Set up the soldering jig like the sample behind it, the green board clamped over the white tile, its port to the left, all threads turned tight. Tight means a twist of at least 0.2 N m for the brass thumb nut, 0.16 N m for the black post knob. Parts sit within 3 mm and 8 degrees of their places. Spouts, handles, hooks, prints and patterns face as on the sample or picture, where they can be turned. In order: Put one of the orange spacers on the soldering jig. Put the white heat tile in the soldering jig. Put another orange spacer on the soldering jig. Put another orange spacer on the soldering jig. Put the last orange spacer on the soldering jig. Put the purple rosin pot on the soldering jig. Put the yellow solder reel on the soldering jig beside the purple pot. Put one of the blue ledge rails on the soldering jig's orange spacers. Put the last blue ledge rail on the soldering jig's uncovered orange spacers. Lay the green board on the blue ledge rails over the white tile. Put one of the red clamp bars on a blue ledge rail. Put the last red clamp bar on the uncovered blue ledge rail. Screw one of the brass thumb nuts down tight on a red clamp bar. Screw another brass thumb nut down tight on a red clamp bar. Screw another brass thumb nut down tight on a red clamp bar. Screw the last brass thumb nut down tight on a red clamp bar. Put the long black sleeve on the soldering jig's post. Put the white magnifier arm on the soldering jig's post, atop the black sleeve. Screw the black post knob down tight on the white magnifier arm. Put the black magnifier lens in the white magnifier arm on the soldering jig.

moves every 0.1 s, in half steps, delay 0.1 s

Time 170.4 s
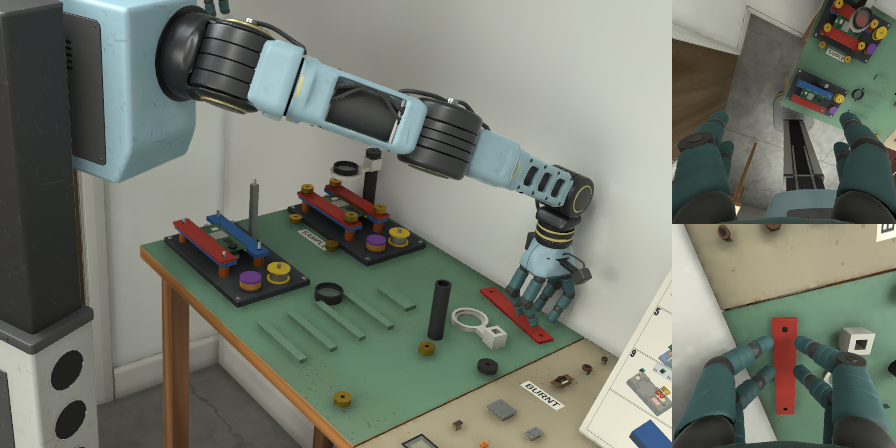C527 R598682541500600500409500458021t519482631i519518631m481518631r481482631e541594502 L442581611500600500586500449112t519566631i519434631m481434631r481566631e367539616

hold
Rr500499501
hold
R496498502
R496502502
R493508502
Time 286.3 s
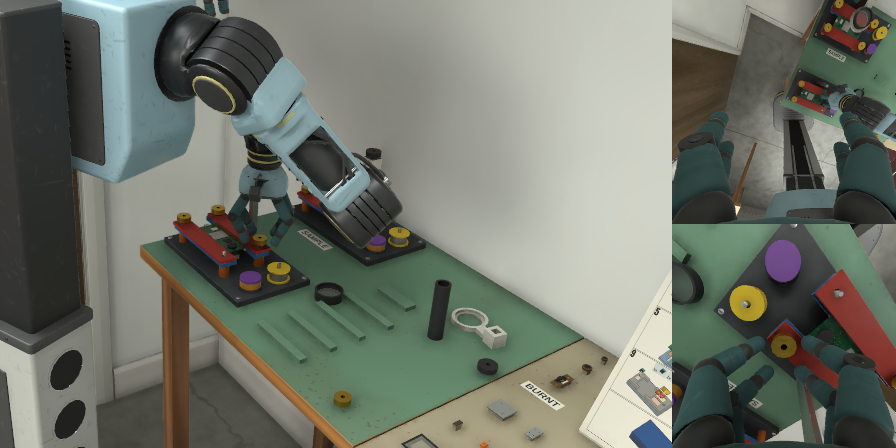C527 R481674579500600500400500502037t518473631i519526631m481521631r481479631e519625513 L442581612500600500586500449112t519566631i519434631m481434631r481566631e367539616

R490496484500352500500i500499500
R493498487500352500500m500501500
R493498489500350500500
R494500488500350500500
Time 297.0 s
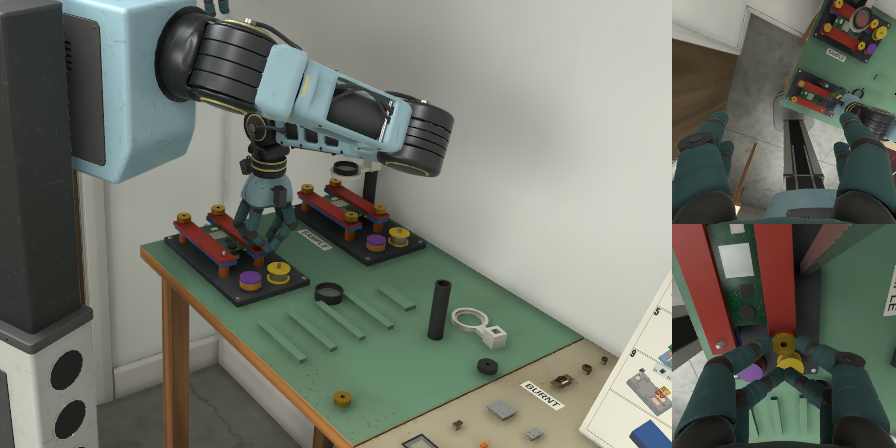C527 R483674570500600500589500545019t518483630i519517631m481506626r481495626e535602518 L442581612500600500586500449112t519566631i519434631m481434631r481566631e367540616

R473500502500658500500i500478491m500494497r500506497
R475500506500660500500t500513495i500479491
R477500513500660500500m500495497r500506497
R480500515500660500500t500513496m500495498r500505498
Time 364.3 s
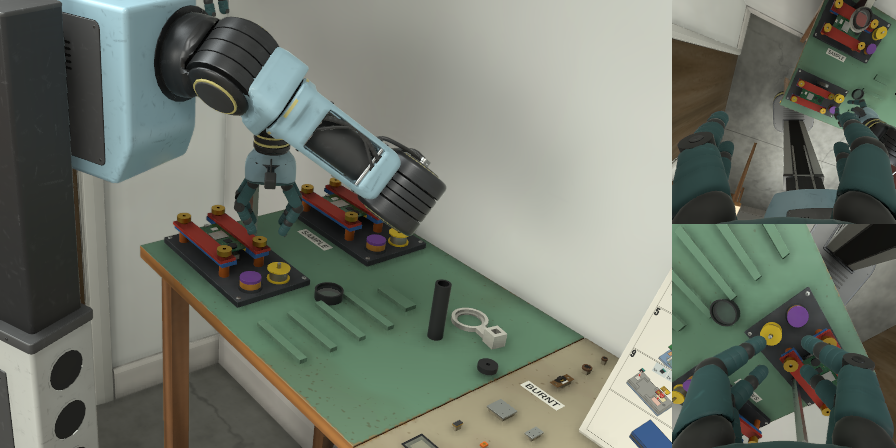C527 R487659561500600500400500494036t519474631i519526631m481526631r481474632e532612499 L442581612500600500586500449112t519566631i519434631m481434631r481566631e367539616

R647470443
R647472443
R649474444
R649478444
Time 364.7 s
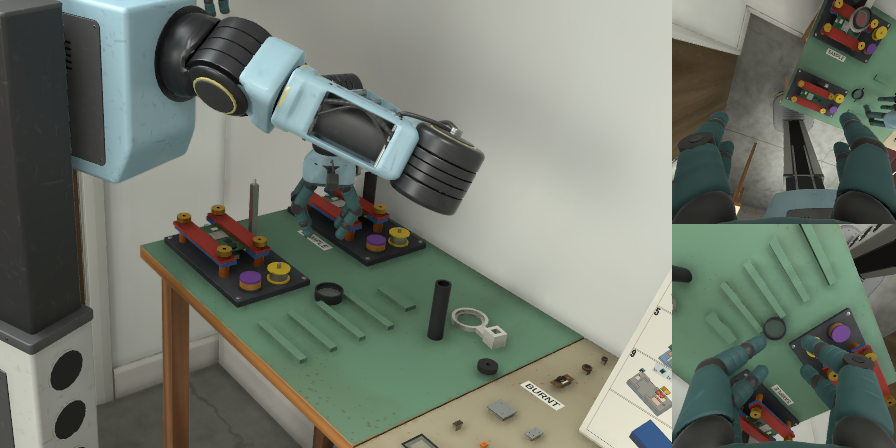C527 R511654552499600500400499494036t519474631i519526631m481526631r481474632e538595481 L442581612500600500586500449112t519566631i519434631m481434631r481566631e367539616

R649482444
R649488444
R639498447
R628508451
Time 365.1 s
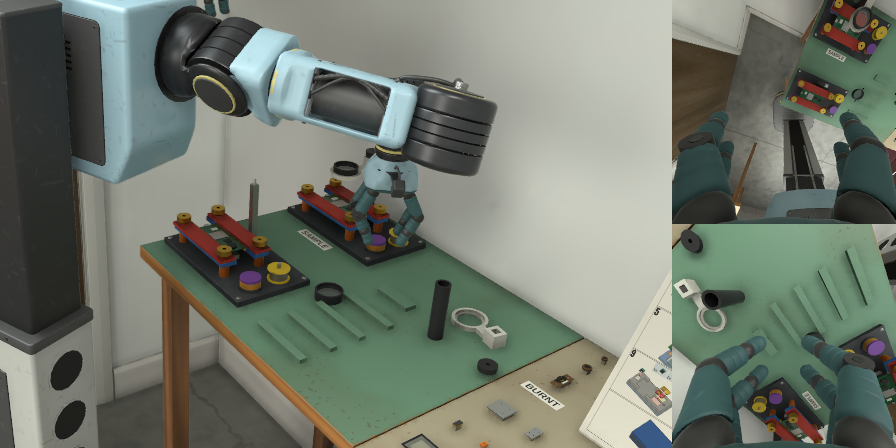C527 R534652544499600500400499494036t519474631i519526631m481526631r481474632e537578469 L442581612500600500586500449112t519566631i519434631m481434631r481566631e367539616

R603522459
R579534468
R547540479
R523538490
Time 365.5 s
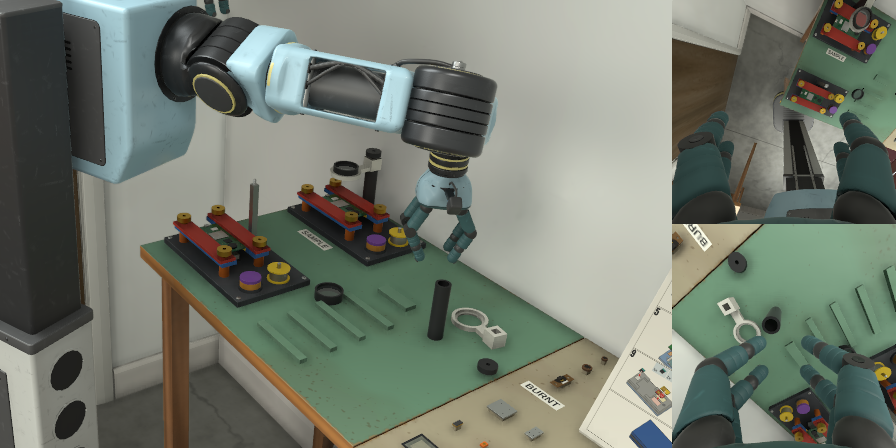C527 R553654537499600500400499494036t519474631i519526631m481526631r481474632e536573467 L443581611500600500586500449112t519566631i519434631m481434631r481566631e367539616

R507526495
hold
hold
hold
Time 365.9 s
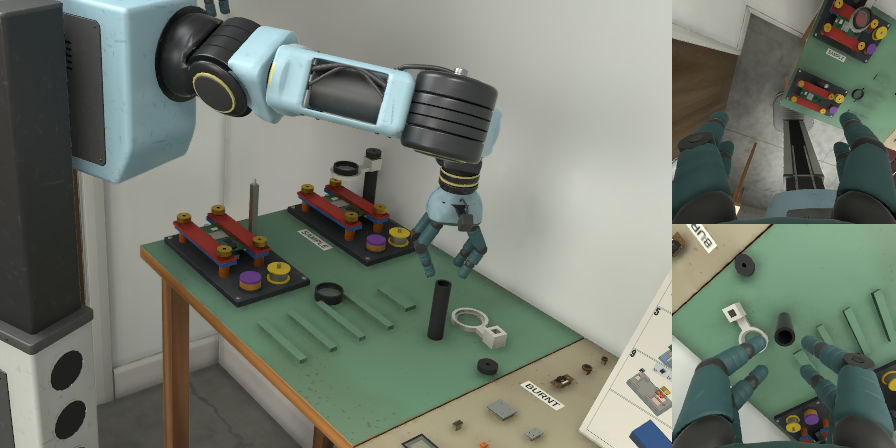C527 R556659536500600500400500494036t519474631i519526631m481526631r481474632e537575467 L443581612500600500586500449112t519566631i519434631m481434631r481566631e367539616

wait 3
R497498500
R496498502
hold
hold
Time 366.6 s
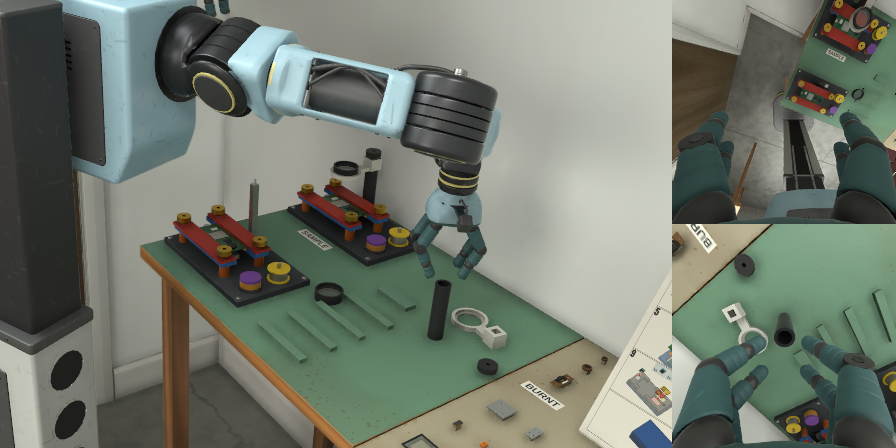C527 R556659536500600500400500494036t519474631i519526631m481526631r481474632e537575467 L443581612500600500586500449112t519566631i519434631m481434631r481566631e367539616

hold
R497506500
R496516502
R496526502
R496532502
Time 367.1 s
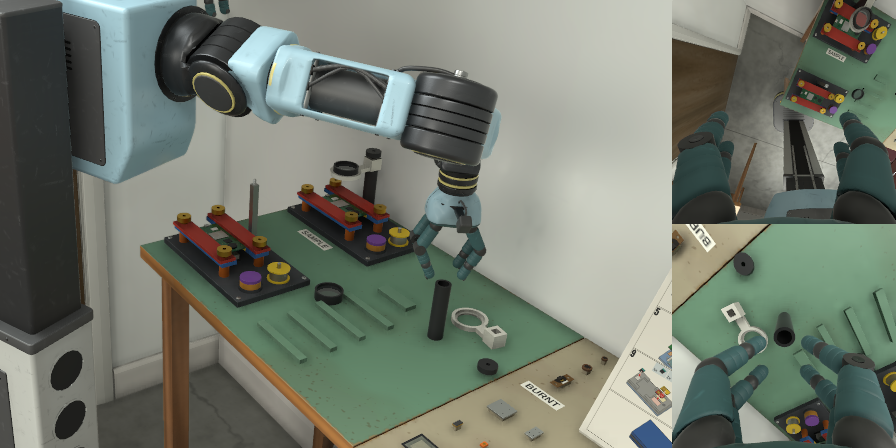C527 R556660536500600500400500494036t519474631i519526631m481526631r481474632e537576468 L443581612500600500586500449112t519566631i519434631m481434631r481566631e367539616

R497530500
R497526500
R497518500
R497512500
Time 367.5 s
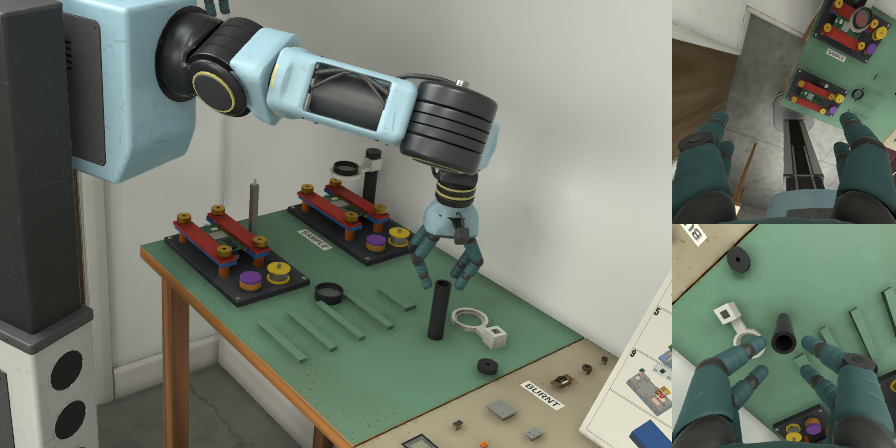C527 R556665536500600500400500494036t519474631i519526631m481526631r481474632e537579469 L443581612500600500586500449112t519566631i519434631m481434631r481566631e367539616

hold
hold
R497500498
Rt500505500i500495500m500494500r500506500
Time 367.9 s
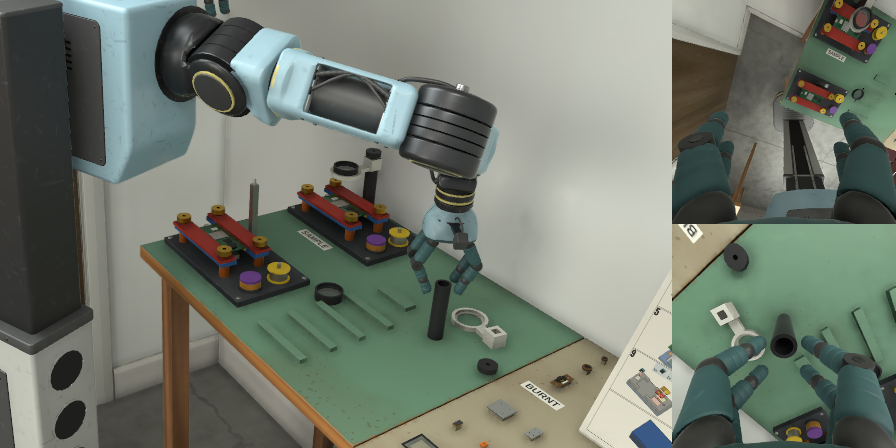C527 R556667537500600500400500494036t519474631i519526631m481526631r481474632e537580469 L443581612500600500586500449112t519566631i519434631m481434631r481566631e367539616

hold
Rt500505500i500495500r500506500
Rt500505500i500495500m500494500r500506500
Rt500505500i500495500m500494500r500506500
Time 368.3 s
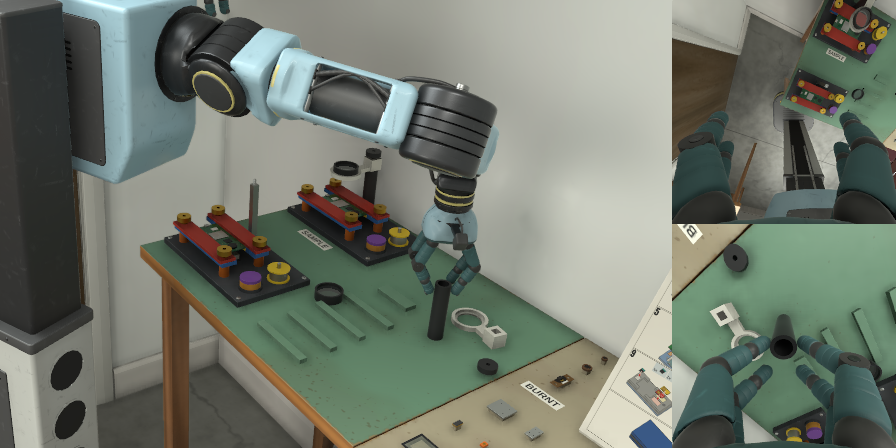C527 R556667536500600500400500494026t519479631i519521631m481521631r481479631e537580469 L443581612500600500586500449112t519566631i519434631m481434631r481566631e367539616

Rt500505500i500495500m500494500r500506500
Rt500500499i500499500m500494500r500506500
Rt500499500m500494500r500506500
Rm500494500r500506500
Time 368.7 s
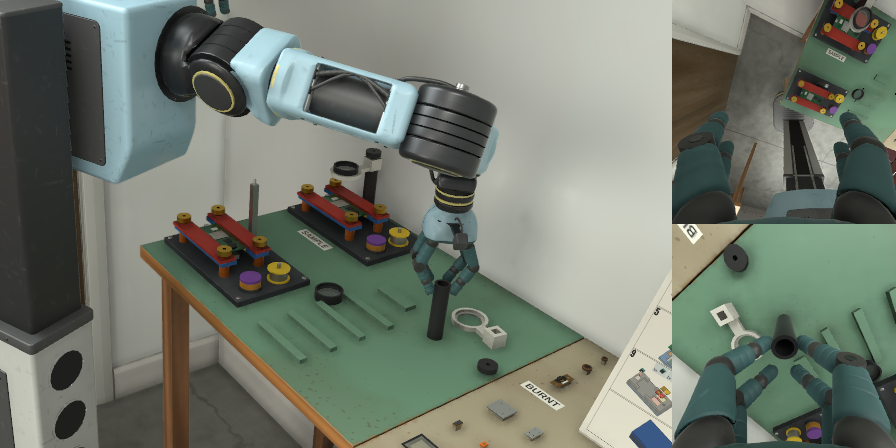C527 R556667536500600500400500494023t519481631i519520632m481514631r481486632e537580469 L443581612500600500586500449112t519566631i519434631m481434631r481566631e367539616

Rm500494500r500506500
Rm500494500r500506500
Rm500494500r500506500
Rt500511496i500484494m500487493r500513493
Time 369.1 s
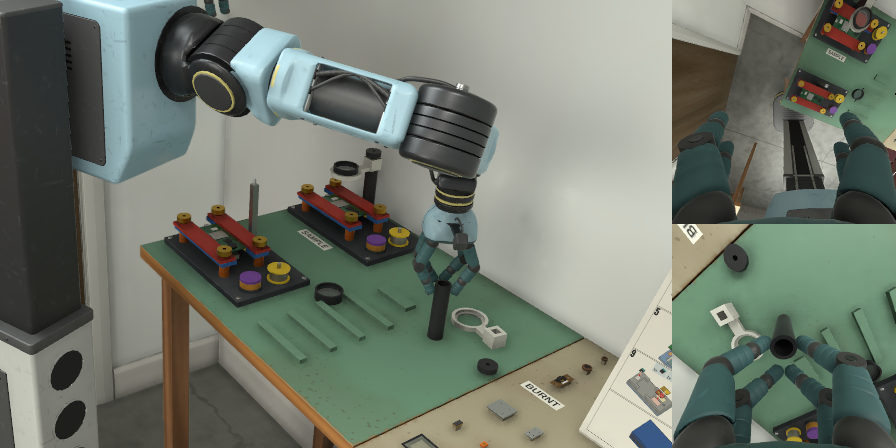C527 R556667536500600500400500494024t519480632i519520632m481508631r481493632e537580469 L443581612500600500586500449112t519566631i519434631m481434631r481566631e367539616

Rt500520491i500470485m500475483r500525483
Rt500527486i500461476m500466473r500534472
Rt500525487i500462477m500468475r500533474
Rt500524488r500532475
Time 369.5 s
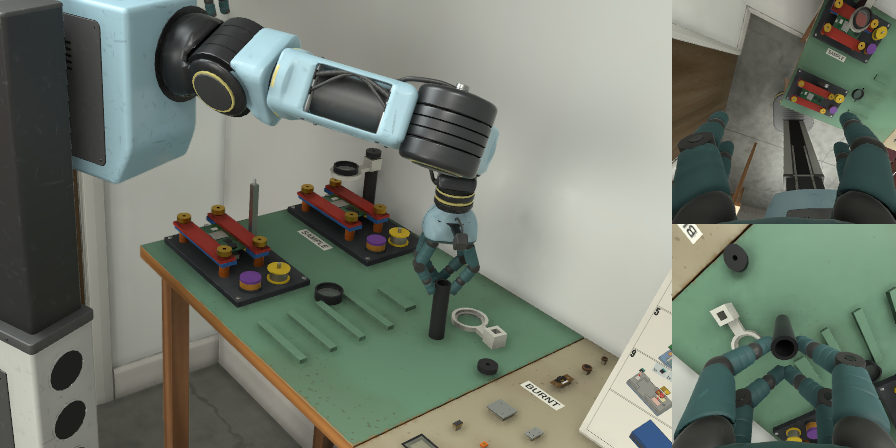C527 R556667536500600500400500494018t519483630i519518631m481505630r481495630e537580469 L443581612500600500586500449112t519566631i519434631m481434631r481566631e367539616

hold
hold
R497482500
R493464502
R478446515
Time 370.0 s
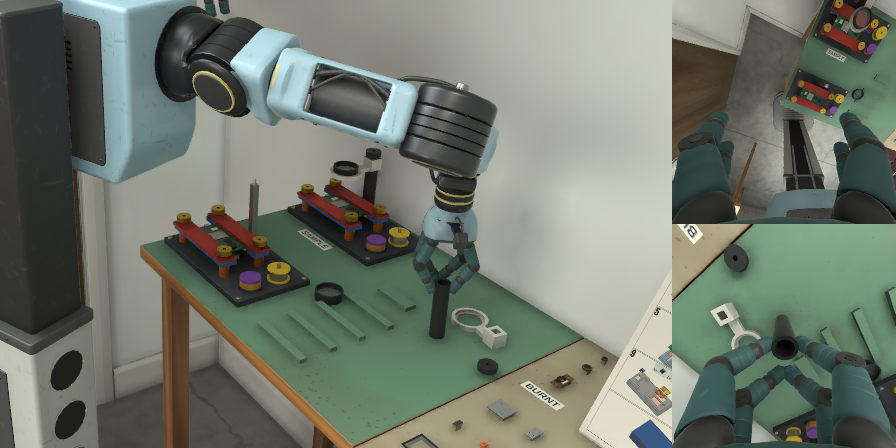C527 R556666536500600500400500494018t519484630i519518631m481505630r481495630e537580469 L443581612500600500586500449112t519566631i519434631m481434631r481566631e367539616

R459436529
R432430551500502500500
R410426569
R394426579
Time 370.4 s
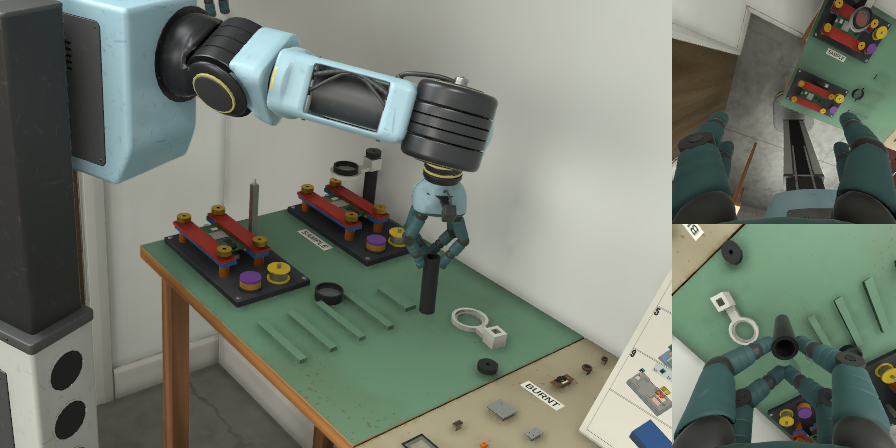C527 R549656542500600500400500494018t519484630i519518631m481505630r481495630e537578469 L443581611500600500586500449112t519566631i519434631m481434631r481566631e367539616

R386426586502502501500e514564562
R384426589500504503500e516570584
R383428591
R383428591
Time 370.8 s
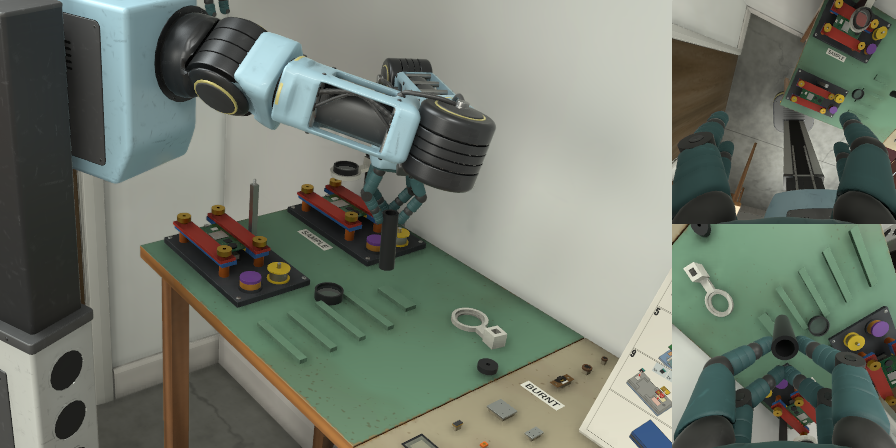C527 R532645555500600500400500496018t519484630i519518631m481505630r481495630e539587477 L443581612500600500586500449112t519566631i519434631m481434631r481566631e367539616

R381430589499502502500
R380432591e497530646
R378434590500502503500e495492649
R378436593e493456647
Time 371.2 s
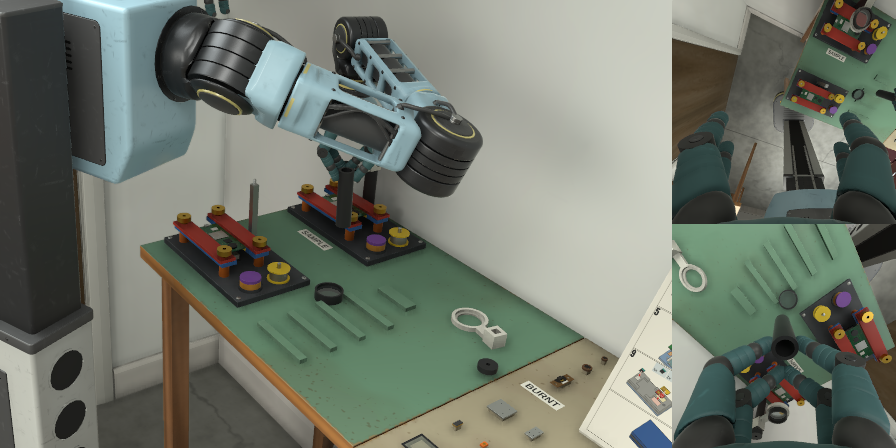C527 R513634570499600499400499497018t519484630i519518631m481505630r481495630e540597497 L443581612500600500586500449112t519566631i519434631m481434631r481566631e367539616

R377440591500502503500e487434643
R377448591502504501500t500523489i500462476e474424640
R380456591e457436635
R387472584e447444622
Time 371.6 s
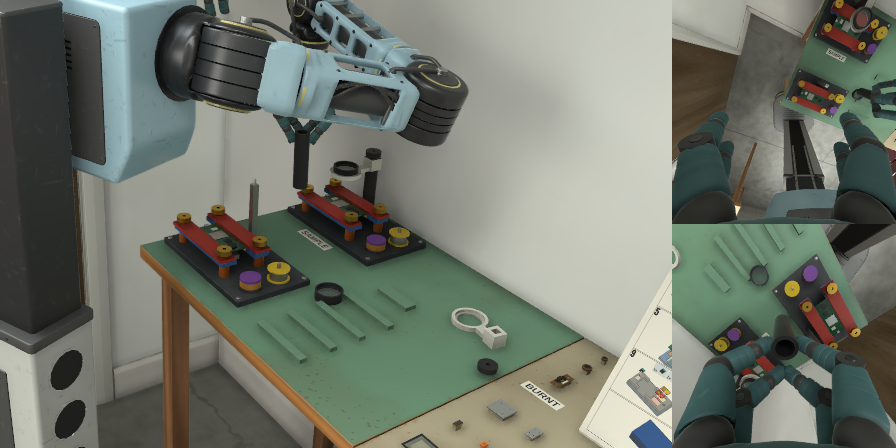C527 R494625585498600499400498499018t519484630i519518631m481505630r481495630e538589521 L442581612500600500586500449112t519566631i519434631m481434631r481566631e367539616

R396488576500502503500e443460605
R419510561e452476577
R441528543e462498551
R467538525
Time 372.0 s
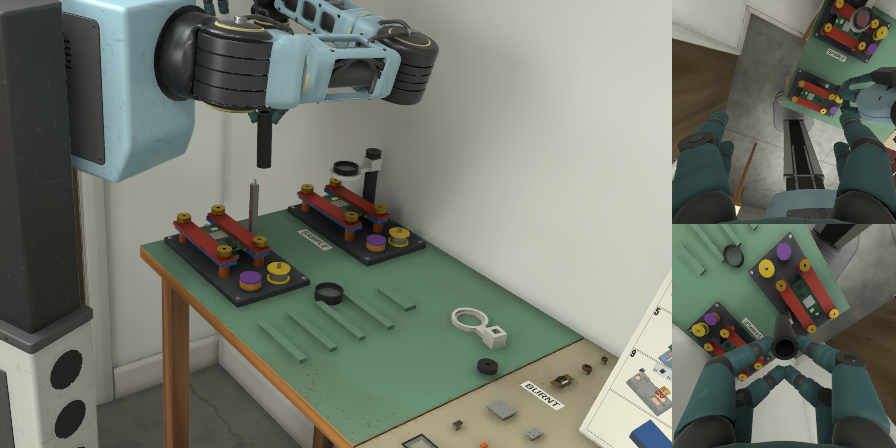C527 R478624596498600499400498500018t519484630i519518631m481505630r481495630e529582539 L442581612500600500586500449112t519566631i519434631m481434631r481566631e367539616

R484540510
R494528501
R498516499
R500506497
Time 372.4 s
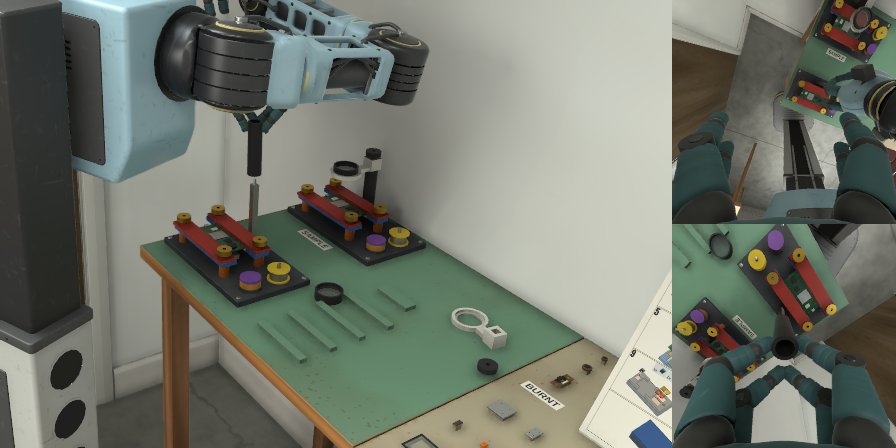C527 R475629599498600499400498500018t519484630i519518631m481505630r481495630e527583542 L442581612500600500586500449112t519566631i519434631m481434631r481566631e367539616

hold
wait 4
R502500497
hold
hold
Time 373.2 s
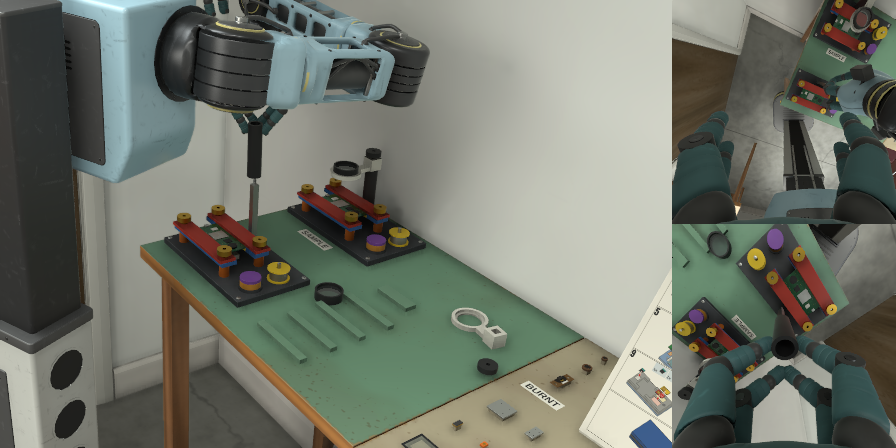C527 R476630599497600500400497500018t519484630i519518631m481505630r481495630e527584542 L442581612500600500586500449112t519566631i519434631m481434631r481566631e367539616

hold
hold
R500504497
R499510494
R499518494t500523490i500461475
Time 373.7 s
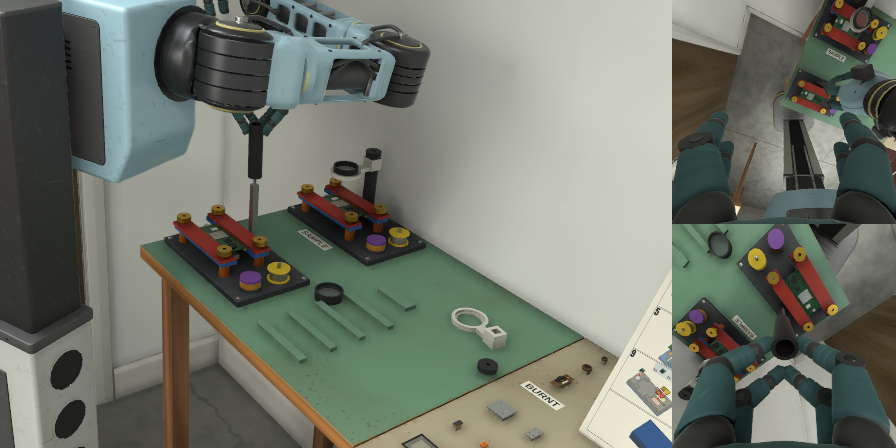C527 R476630599497600500400497500018t519484630i519518631m481505630r481495630e527584541 L442581612500600500586500449112t519566631i519434631m481434631r481566631e367539616

R500522497
R500522497
R501522498
R500522497
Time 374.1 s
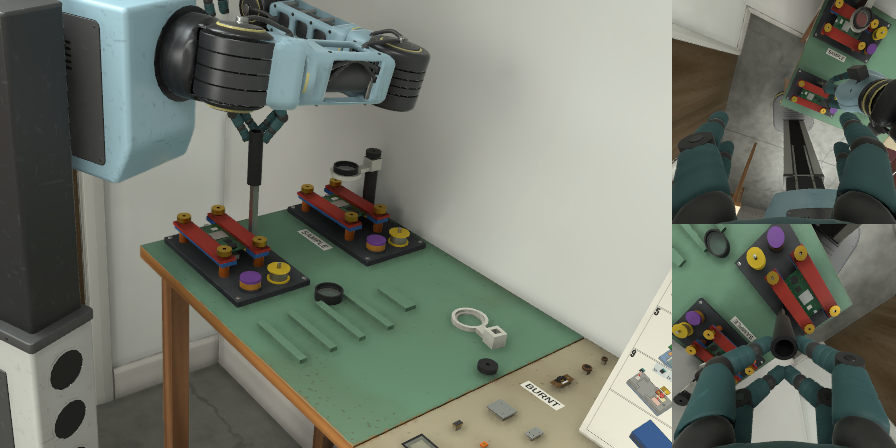C527 R476634598497600500400497500018t519483630i519517631m481505630r481495630e527585541 L442581612500600500586500449112t519566631i519434631m481434631r481566631e367539616

R500526497
R500540497
R500556497
R500568497
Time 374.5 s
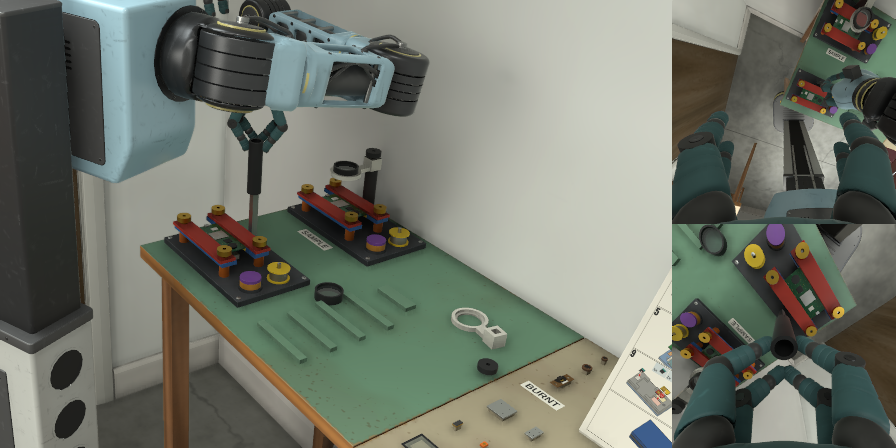C527 R476639598497600500400497500018t519483630i519517631m481505630r481495630e527587540 L442581612500600500586500449112t519566631i519434631m481434631r481566631e367539616

R500572497
R498572499
R498574499
R500570497
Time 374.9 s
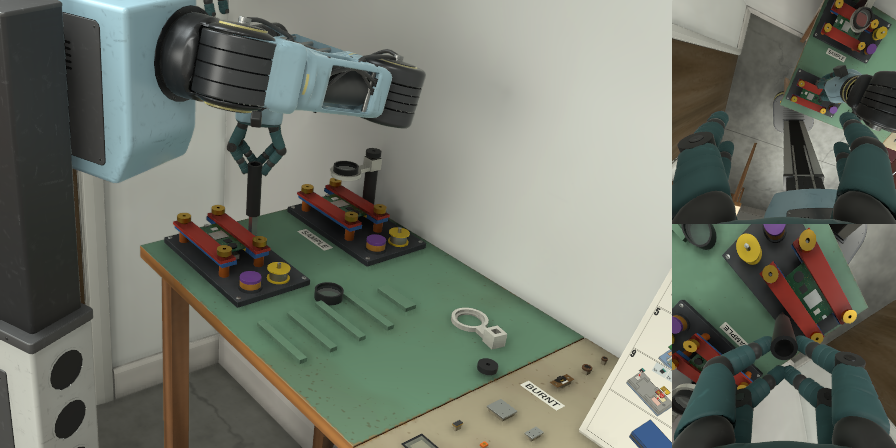C527 R476650598497600499400497500018t519483630i519517631m481505630r481495630e526592540 L442581612500600500586500449112t519566631i519434631m481434631r481566631e367539616

R500566497
R500554497
R500542497
R500530497
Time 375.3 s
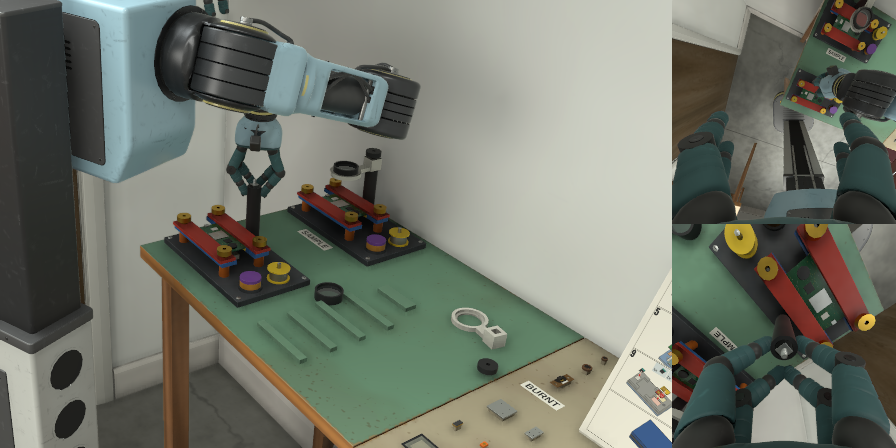C527 R476660598497600499400497500018t519483630i519517631m481505630r481495630e525596539 L442581612500600500586500449112t519566631i519434631m481434631r481566631e367539616

R500520497
R500514497
R498510499
hold
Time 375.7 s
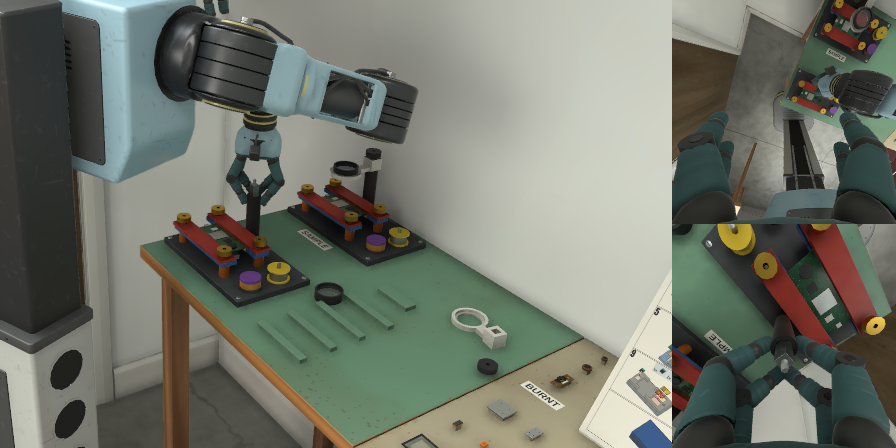C527 R476664598497600500400497500018t519483630i519517631m481505630r481495630e524598539 L442581612500600500586500449112t519566631i519434631m481434631r481566631e367539616

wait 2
Rt500518493i500469483m500475483r500526483
Rt500506498i500489496m500491495r500509495
Rt500499500i500501500m500501500r500499500
Rt500497500i500503500m500503500r500497500
Rt500495500i500505500m500505500r500495500
Rt500490500i500510500m500516500r500483500
R500500497m500516501
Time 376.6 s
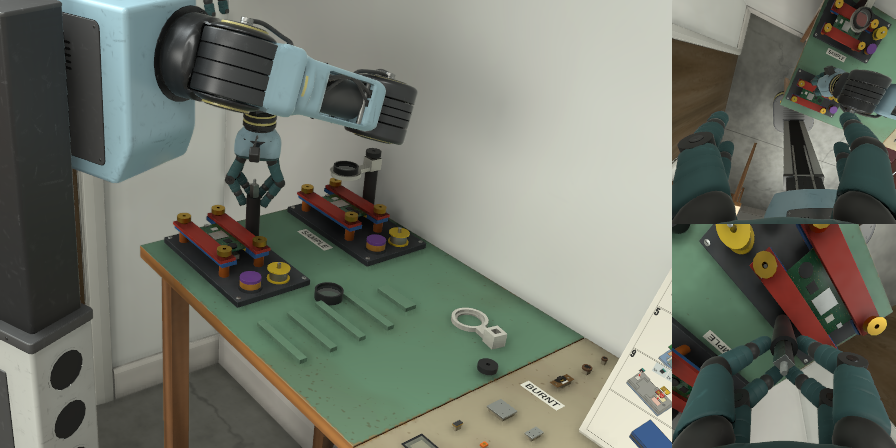C527 R476665598497600500400497500025t519480630i519520631m481508630r481492630e524599539 L442581612500600500586500449112t519566631i519434631m481434631r481566631e367539616

Rt500497501i500503500r500486501
Rt500502500i500499500m500507500
hold
Rt500502500m500502500
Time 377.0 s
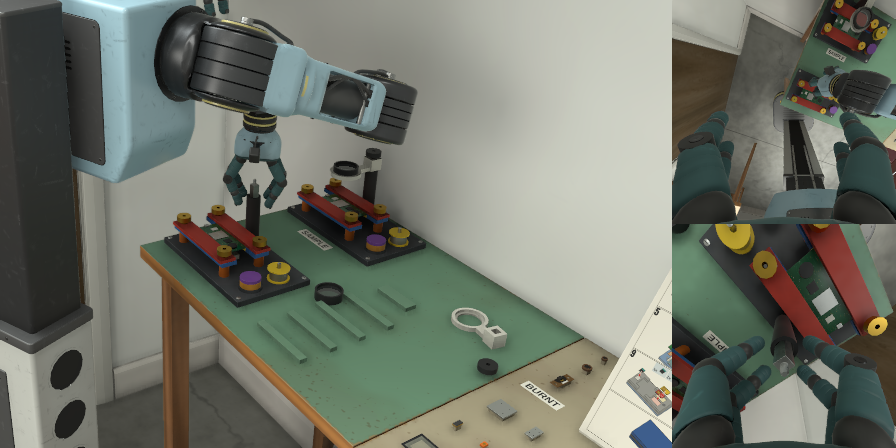C527 R476665598497600500400497500038t519473631i519527631m481523631r481477631e524599539 L442581612500600500586500449112t519566631i519434631m481434631r481566631e367539616

Rr500499500
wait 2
R500482497
R501462498
R507430495
R513406490500496500500
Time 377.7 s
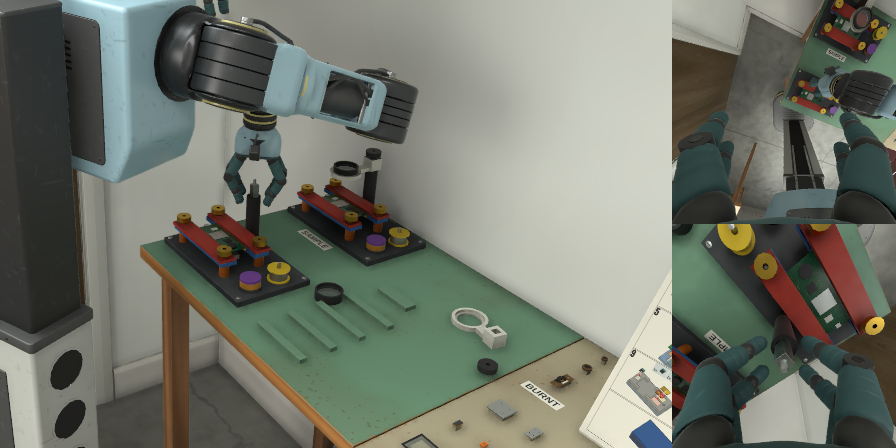C527 R476663598497600500400497500034t519475631i519525631m481525631r481475631e525598539 L442581612500600500586500449112t519566631i519434631m481434631r481566631e367539616

R531398476500494500500
R555402462498492499500
R583424443498488499500
R607446429498486499500
